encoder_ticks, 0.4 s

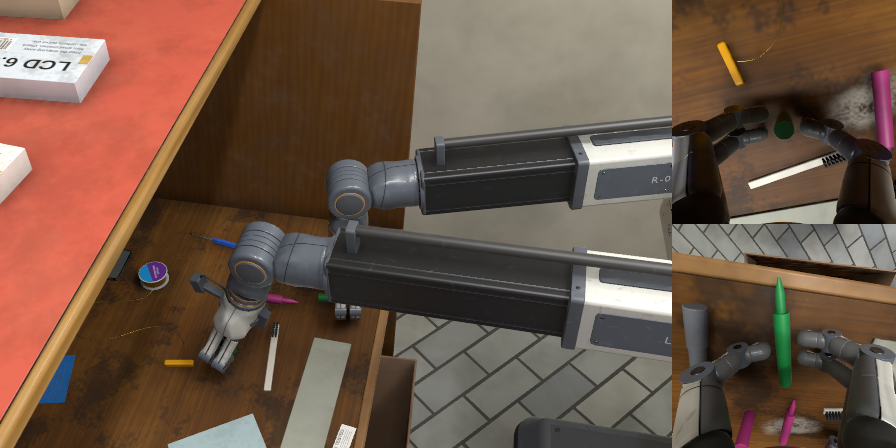R joints -13 85 188 0 -85 -88, 641 -34 -1, 0 0 -100, -19 98 0, 26, tips 0 -22 130, 12 21 131, -12 21 130. L joints -4 86 266 3 -69 78, 801 100 13, 28 -7 -96, -27 -96 0, 31, tips 0 24 129, 12 -23 130, -12 -24 130. Torso joints 531. Camera 503 770 949, 14 -71 -69, -98 -19 0
1900,3012,188,2046,1085,1049,26,0,-22,130,12,21,131,-12,21,130,1998,3021,266,2085,1264,2936,31,0,24,129,12,-23,130,-12,-24,130,531

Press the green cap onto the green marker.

1900,3009,188,2046,1087,1049,13,0,-16,129,12,13,130,-12,13,130,1998,3022,266,2085,1264,2935,18,0,18,129,12,-15,131,-12,-17,130,531
